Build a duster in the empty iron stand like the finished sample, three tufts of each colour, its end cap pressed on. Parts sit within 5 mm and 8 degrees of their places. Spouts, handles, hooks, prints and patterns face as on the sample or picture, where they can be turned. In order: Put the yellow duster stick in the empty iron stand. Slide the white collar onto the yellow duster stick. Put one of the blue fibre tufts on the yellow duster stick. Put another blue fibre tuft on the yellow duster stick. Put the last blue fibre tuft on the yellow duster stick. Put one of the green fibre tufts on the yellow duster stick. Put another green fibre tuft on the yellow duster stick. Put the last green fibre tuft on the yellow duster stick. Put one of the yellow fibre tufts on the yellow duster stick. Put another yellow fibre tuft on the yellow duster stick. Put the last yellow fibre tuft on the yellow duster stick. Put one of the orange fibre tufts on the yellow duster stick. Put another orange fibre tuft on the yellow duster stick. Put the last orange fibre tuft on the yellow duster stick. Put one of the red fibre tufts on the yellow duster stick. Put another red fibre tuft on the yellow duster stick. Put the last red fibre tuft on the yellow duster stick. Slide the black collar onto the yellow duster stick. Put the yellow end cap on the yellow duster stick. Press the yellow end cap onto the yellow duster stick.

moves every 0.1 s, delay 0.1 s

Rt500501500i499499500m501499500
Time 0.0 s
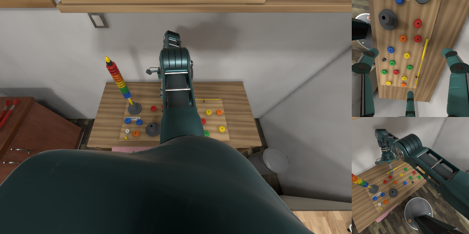C562 R490648379500600500538500593148t500416653i573542653m427542653e500569333 E522563

Rt500501499i494497501m502499499
Ri481489505m503499499
Rt500502500i481489505m504498500
Rt500505500i481489503m506497500
Ri481489501m506496500
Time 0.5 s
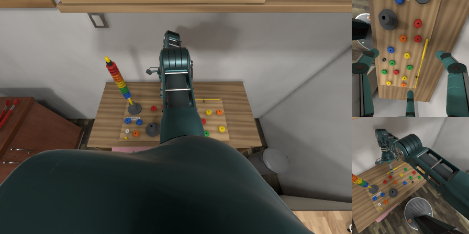C562 R490648379500600500537500593137t500417652i558534657m431540652e500569333 E522563

Rt500505500i481489500
Rt500507500i481489498m502499500
Rt500509500i482489497
Rt500508500i483490496
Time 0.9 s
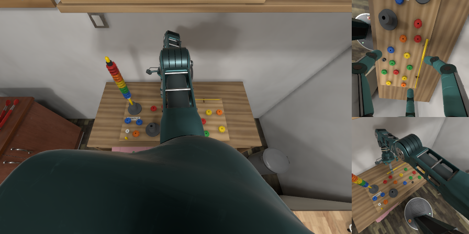C562 R490648379500600500537500593110t500425652i536521657m437536652e500569333 E522563

Ri486492497
Ri487493497
Ri488493497
Ri488493496
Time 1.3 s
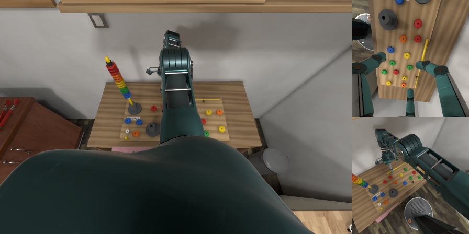C562 R490648379500600500537500593091t500432652i518510653m437536652e500569333 E522563

R500503499500498499500i488493496
R499508497500495498500
R498515495500491497500
R497521494501487496500
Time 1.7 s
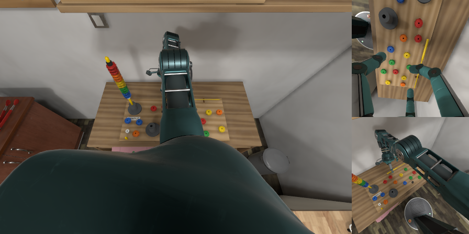C562 R490649378501600500534499594080t500432652i504502649m437536652e499571333 E522563

R496525492501484495500
R496525492501483494500
R497525492500482494500
R497524494500481494500
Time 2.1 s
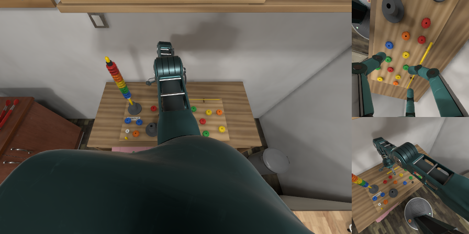C562 R489659376508600502514497599079t500433652i502501648m437536652e494576331 E522563

R498524493500481495500
R498522494500481495500
R498521494500481495500
R497520495500481495500e489517489
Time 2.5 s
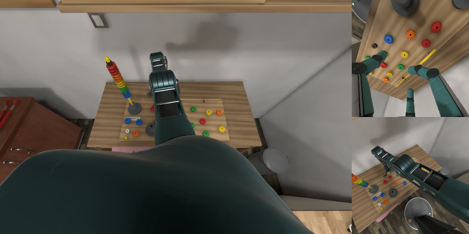C562 R488669373514599505486497599079t500433652i502501648m437536652e489587327 E522563

R497519495500481495500e490527486
R498518494500481495500e492532484
R498517494500482495500e493530482
R498515494500482496500e494527482
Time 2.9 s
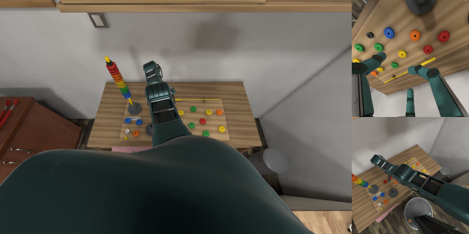C562 R487677371519598510459499591079t500433652i502501648m437536652e485597322 E522563

R498515492499481495500e494527480
R498514491499481495500
R497514490500481495500
R497512489500481495500
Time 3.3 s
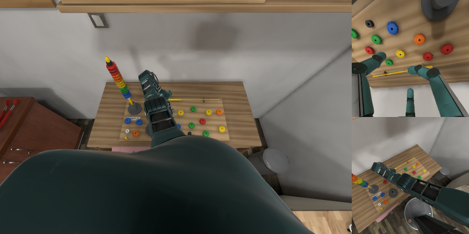C562 R486683368522596514436504577079t500433652i502501648m437536652e482609314 E522563

R497511486500481495500
R498509483500481495500
R498508479500481495500
R498506475501481495500
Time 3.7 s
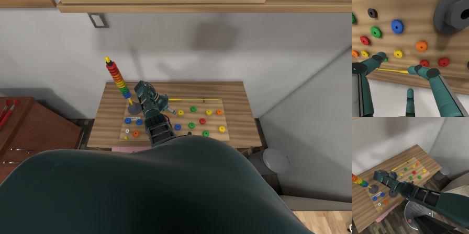C562 R485688362524595520418509556079t500433652i502501648m437536652e482622301 E522563

R498506472501482495500
R498506469501482495500
R497505467501481496500
R498505465502481496500
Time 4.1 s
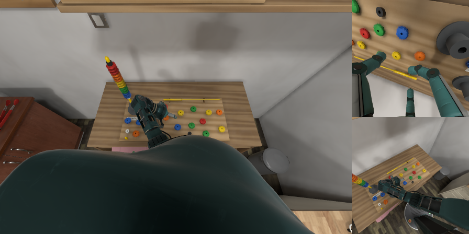C562 R484690351525593528406515532079t500433652i502501648m437536652e485634283 E522563

R499504466502482497500
R499504467501483497500
R499504474500486498500
R500503482500490498500
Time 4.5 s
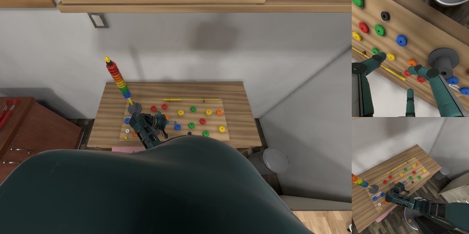C562 R483692337521591536402519507079t500433652i502501648m437536652e493642264 E522563

R500502490500495499500
hold
hold
R500500501500500500500
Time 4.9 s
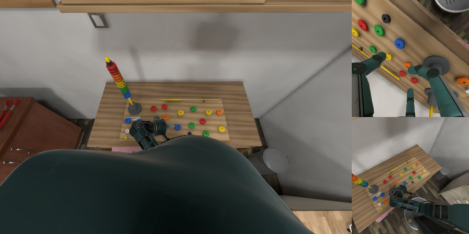C562 R483693332519591538402521497079t500433652i502501648m437536652e496643258 E522563

R500500500
B500500498
B500500493
B500500485
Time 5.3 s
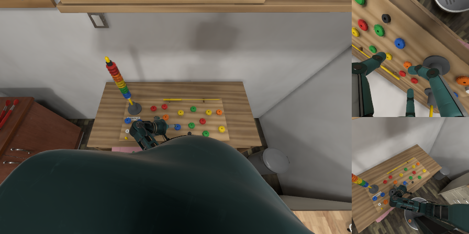C562 R483693332519591538402521497079t500433652i502501648m437536652e496643258 E522563

B500500476
B500500468
B500500461
R501500500 B500500454
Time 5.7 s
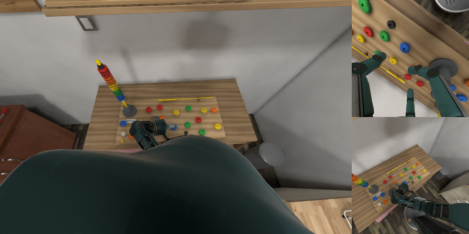C562 R483693332519591538402521497079t500433652i502501648m437536652e496643258 E522563

B500500448
B500500442
B500500437
B500500431
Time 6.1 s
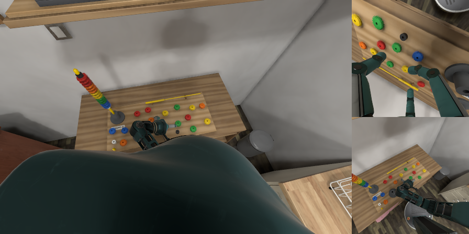C562 R483693332519591538402521497079t500433652i502501648m437536652e496643258 E522563

R501499500 B500500426
B500500422
R501500500 B500500420
B500500417
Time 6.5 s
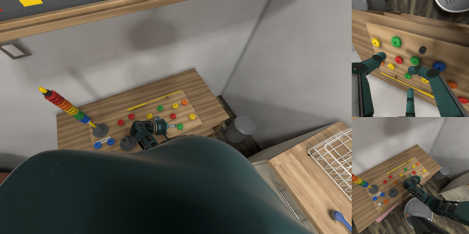C562 R483693332519591538402521497079t500433652i502501648m437536652e496643258 E522563

B500500414
B500500413
B500500413
B500500413
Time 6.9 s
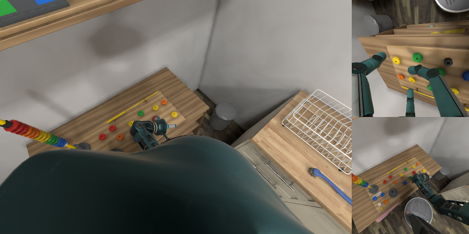C562 R483693332519591538402521497079t500433652i502501648m437536652e496643258 E522563

B500500413
B500500415
B500500418
B500500420
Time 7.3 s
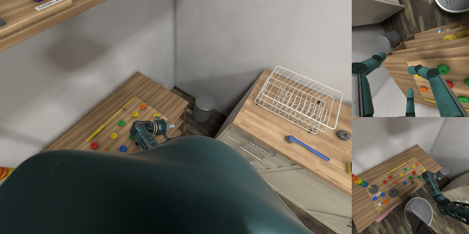C562 R483693332519591538402521497079t500433652i502501648m437536652e496643258 E522563

B500500424
B500500428
B500500434
B500500439
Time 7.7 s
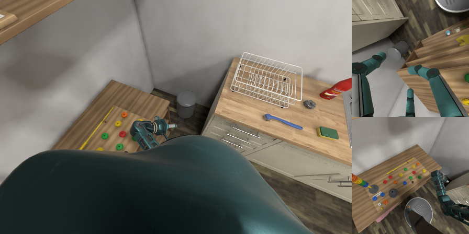C562 R483693332519591538402521497079t500433652i502501648m437536652e496643258 E522563

R499500500 B500500444
B500500451
B500500459
B500500465
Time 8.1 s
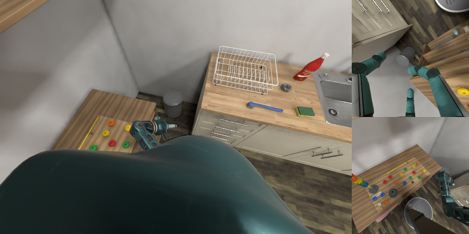C562 R483693332519591538402521497079t500433652i502501648m437536652e496643258 E522563

B500500472
B500500480
B500500488
R499500500
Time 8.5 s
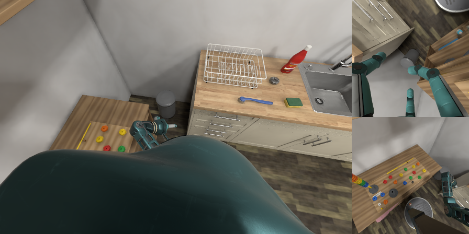C562 R483693332519591538402521497079t500433652i502501648m437536652e496643258 E522563

hold
hold
hold
hold
B501500500
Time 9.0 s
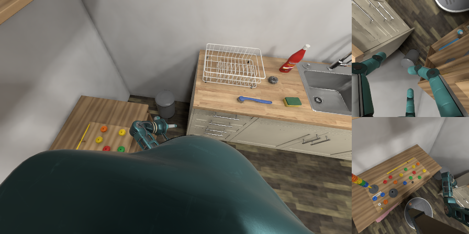C562 R483693332519591538402521497079t500433652i502501648m437536652e496643258 E522563

B509500500
B523500499
B539500499
B550500499
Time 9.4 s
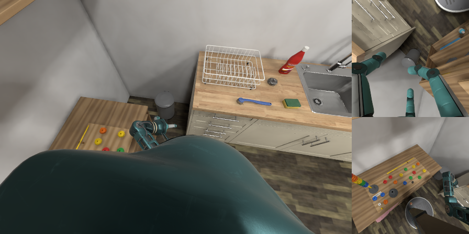C562 R483692333519590538402522498079t500433652i502501648m437536652e497643259 E522563

B558500499
B561500499
B559500499
B552500499
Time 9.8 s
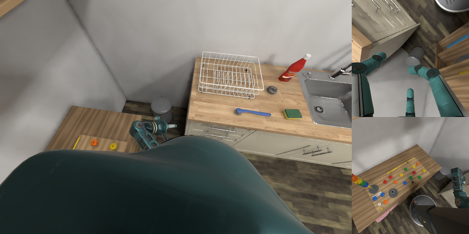C562 R483693332519591538402521497079t500433652i502501648m437536652e495643254 E522563

B541500499
B527500499
B511500500
B502500503
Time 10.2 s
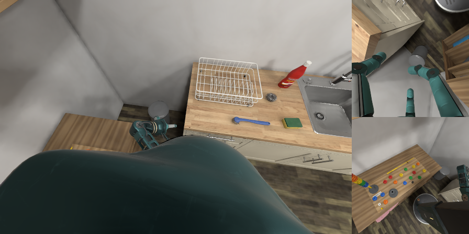C562 R483693331519591537402521497079t500433652i502501648m437536652e495643256 E522563

B499500509
B499500515
B500500522
B500500527
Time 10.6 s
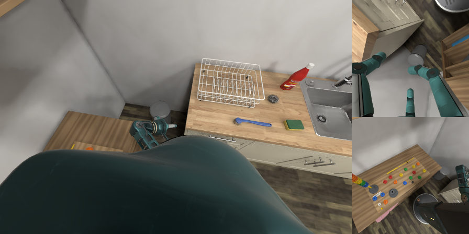C562 R483693333519591538402521497079t500433652i502501648m437536652e497643260 E522563

R500501502 B500500533
B500500539
B500500545
B500500550
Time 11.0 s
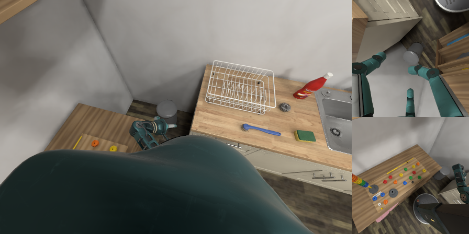C562 R483693332519591538402521497079t500433652i502501648m437536652e496643258 E522563

B500500554
B500500559
B500500564
B500500568
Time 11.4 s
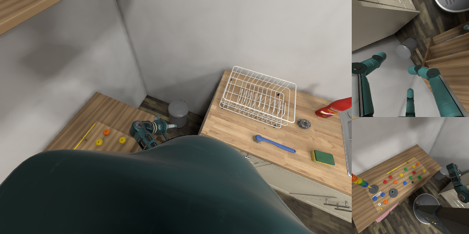C562 R483693332519591538402521497079t500433652i502501648m437536652e497643258 E522563

R499499499 B500500572
B500500575
B500500578
B500500581
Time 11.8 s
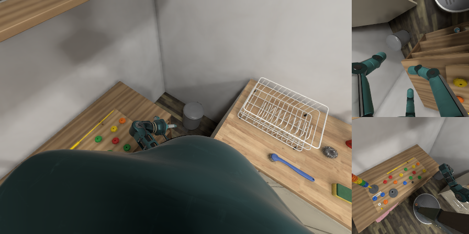C562 R483693332519591538402521497079t500433652i502501648m437536652e497643259 E522563

B500500584
B500500586
R499500500 B500500588
B500500588
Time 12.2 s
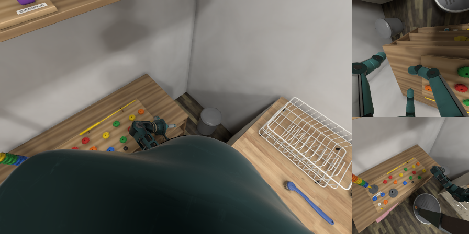C562 R482693332519591538402521497079t500433652i502501648m437536652e497643258 E522563

B500500589
B500500590
B500500590
B500500589
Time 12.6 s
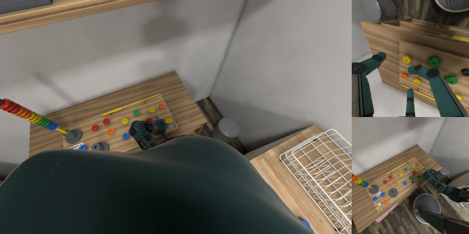C562 R482693332519591538402521497079t500433652i502501648m437536652e497643259 E522563

B500500587
B500500586
B500500584
B500500581
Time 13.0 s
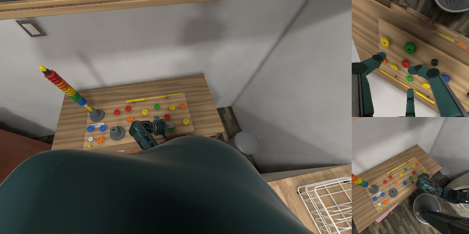C562 R482693332519591538402521497079t500433652i502501648m437536652e497643259 E522563

B500500578
B500500575
B500500573
B500500568
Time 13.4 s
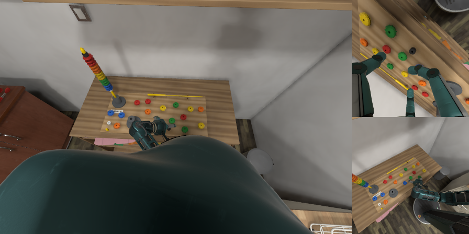C562 R482693332519591538402521497079t500433652i502501648m437536652e497643259 E522563

R501500500 B500500564
B500500559
B500500554
B500500549
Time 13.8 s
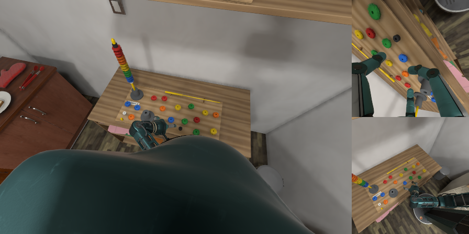C562 R483693332519591538402521497079t500433652i502501648m437536652e497643259 E522563

B500500544
B500500539
B500500533
B500500526
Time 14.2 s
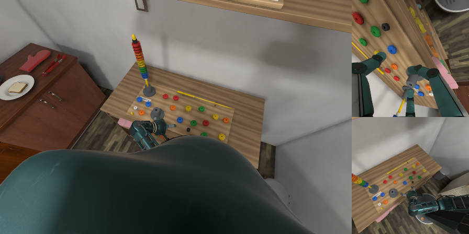C562 R483693332519591538402521497079t500433652i502501648m437536652e496643259 E522563

R501500500 B500500520
B500500515
R501500500 B500500509
hold
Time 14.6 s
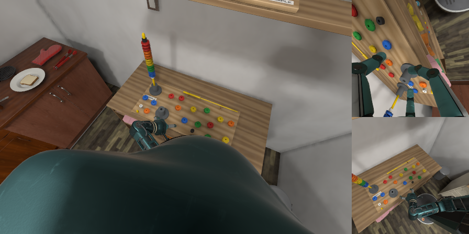C562 R483693332519591538402521497079t500433652i502501648m437536652e496643259 E522563

hold
E500499
E501486
E504462
E506438
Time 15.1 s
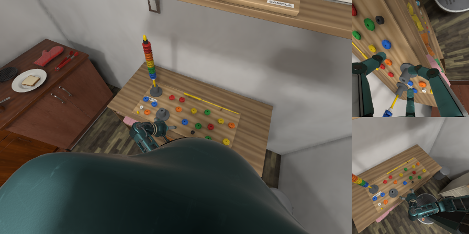C561 R483693332519591538402521498079t500433652i502501648m437536652e496643258 E522562

E507428
E506441
hold
hold
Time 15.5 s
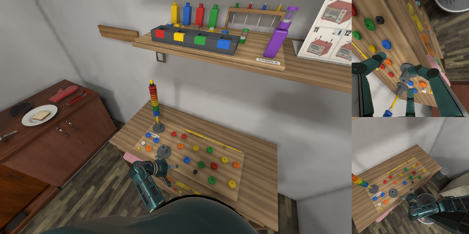C546 R485698328520591537402521500079t500433652i502501648m437536652e497648254 E523547

hold
hold
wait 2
R500499501t500499500
R505495505
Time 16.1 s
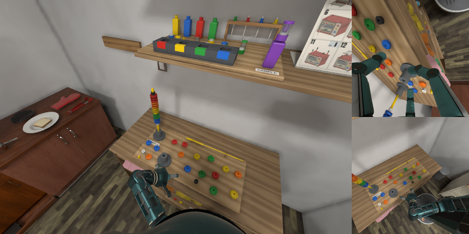C544 R486698327520591537402521500079t500433652i502501648m437536652e497648253 E523545

R512489512
R520481520
R527475526
R532471531
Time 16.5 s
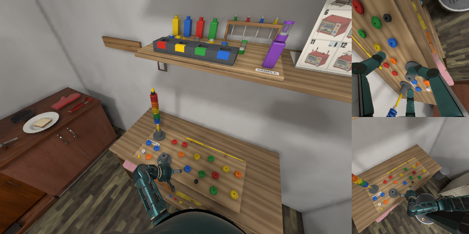C544 R492692333520591537402521500079t500432652i502501648m437536652e497648255 E523545

R534470534
R534470534
R534469535
R534470535
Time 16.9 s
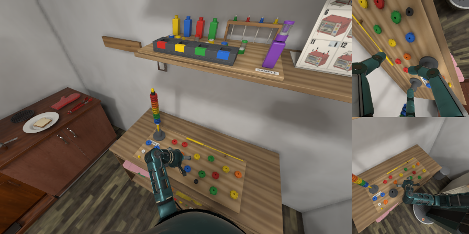C544 R506680347519591537402521500079t500432652i502501648m437536652e497647263 E523545

R535470536
R535471536
R534471536
R534471536
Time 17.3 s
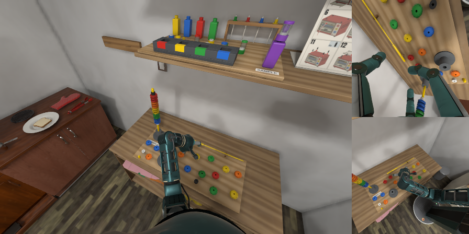C544 R521667362520591537402521500079t500432652i502501648m437536652e500642278 E523545

R534471536
R535470535
R534470534
R532471532
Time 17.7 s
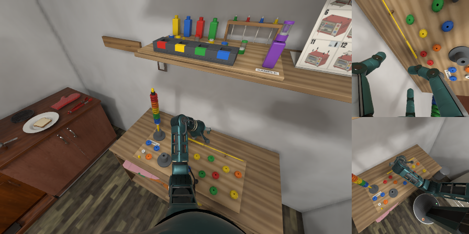C544 R535655377520591537402521500079t500432652i502501648m437536652e505633293 E523545

R529474528
R522480521
R514486513
R507493506
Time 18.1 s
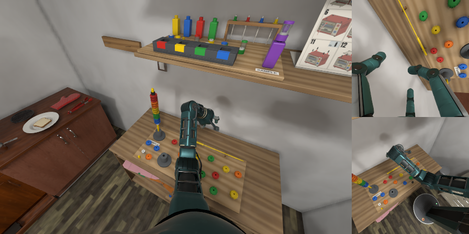C544 R546646388520591537402521500079t500432652i502501648m437536652e511622305 E523545

R502497502
hold
hold
R500502500
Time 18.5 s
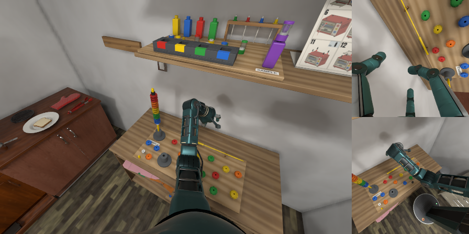C544 R547644389520591537402521500079t500432652i502501648m437536652e512620307 E523545

R500505500e500505499
R500509500e500509500
R500513500e500514500
R500516500e500518500
